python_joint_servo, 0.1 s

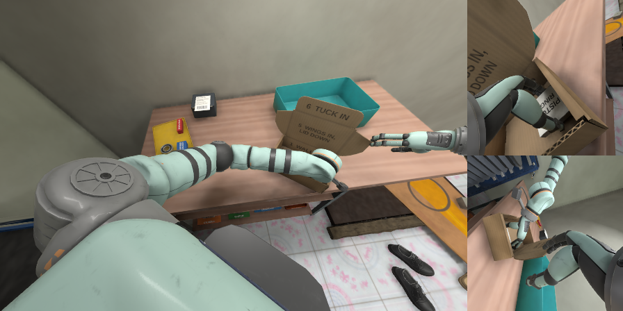R joints 63 52 -46 70 152 -81 -80, 579 -157 979, 32 44 -84, -38 87 31, 60, tips 13 3 104, 18 75 106, 4 76 105. L joints 56 14 -59 86 44 -100 102, 513 -34 817, 2 0 -100, -100 1 -2, 64, tips 13 -2 105, 17 -78 107, 3 -78 105. Torso joints 251. Base. Head 33 50. Camera 118 41 1366, 45 35 -82, 54 -84 -7
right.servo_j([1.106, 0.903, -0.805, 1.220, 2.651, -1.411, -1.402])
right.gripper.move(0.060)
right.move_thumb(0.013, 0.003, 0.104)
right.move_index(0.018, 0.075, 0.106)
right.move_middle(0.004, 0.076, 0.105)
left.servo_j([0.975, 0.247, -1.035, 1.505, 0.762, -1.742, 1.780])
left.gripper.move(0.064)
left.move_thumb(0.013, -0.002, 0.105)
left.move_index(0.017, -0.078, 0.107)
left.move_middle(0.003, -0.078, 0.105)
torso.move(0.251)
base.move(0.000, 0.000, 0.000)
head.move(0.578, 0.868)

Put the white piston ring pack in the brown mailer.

right.move_index(0.018, 0.076, 0.105)
left.gripper.move(0.065)
left.move_thumb(0.013, -0.001, 0.105)
left.move_index(0.017, -0.080, 0.107)
left.move_middle(0.003, -0.079, 0.105)
head.move(0.576, 0.868)
